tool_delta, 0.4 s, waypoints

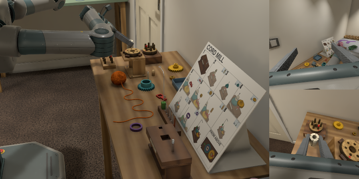R -41 619 1725, 74 64 21, 28 0 -96, 33. L -243 258 1775, 82 7 -56, -55 -12 -82, 128. Base. Camera 727, -1 46 89, 100 2 0

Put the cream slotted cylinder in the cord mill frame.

R570635419475499521492 L500500500500500500500 B500500500
